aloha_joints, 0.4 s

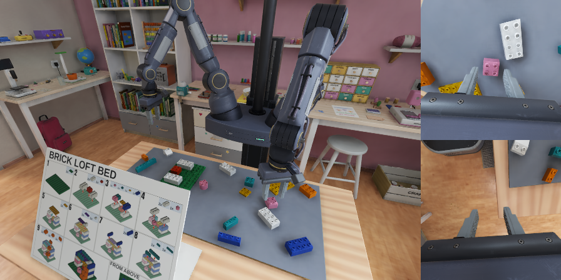R joints 49 7 3 122 -23 39 -118, 260 -441 130, 0 0 -100, 100 -1 0, 45. L joints -20 47 -21 103 -8 34 44, 465 161 55, 0 0 -100, 52 -85 0, 45. Torso joints 541. Base. Camera 994 162 557, -79 -33 -51, -39 92 0
[-0.349, 0.824, -0.365, 1.795, -0.143, 0.591, 0.760, 0.41, 0.850, 0.126, 0.060, 2.125, -0.410, 0.680, -2.057, 0.41, 0.541, 0.000, 0.000, 0.000]

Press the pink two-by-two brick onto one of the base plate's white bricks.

[-0.322, 0.889, -0.357, 1.789, -0.138, 0.529, 0.756, 0.41, 0.851, 0.126, 0.060, 2.125, -0.410, 0.680, -2.057, 0.41, 0.541, 0.000, 0.000, 0.000]
